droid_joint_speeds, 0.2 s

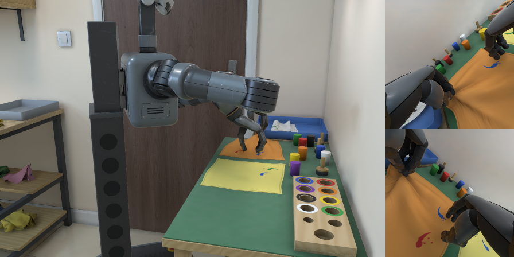R joints 63 64 -70 135 -138 97 -74, 413 -121 794, 3 -1 -100, 92 -40 3, 32, tips 17 22 123, 26 71 125, 6 71 125, -15 72 121. L joints 35 45 -48 127 35 -74 38, 507 27 815, 2 -2 -100, -82 57 -3, 0, tips 16 -50 119, 24 -54 124, 6 -57 125, -13 -50 121. Torso joints 530. Base. Camera -150 -1302 1220, 26 93 -26, 96 -27 -1

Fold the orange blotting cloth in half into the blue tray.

[-0.04, 0.03, -0.03, -0.04, -0.01, -0.02, 0.01, 0.66, 0.000, 0.000, 0.000, 0.000, 0.000, 0.000, 0.000, 0.000, 0.000, 0.000, 0.000, 0.000, 0.00, 0.00, 0.00, 0.00, 0.00, 0.00, 0.00, 1.00, 0.000, 0.000, 0.000, 0.000, 0.000, 0.000, 0.000, 0.000, 0.000, 0.000, 0.000, 0.000, 0.000, 0.000, 0.000, 0.00]
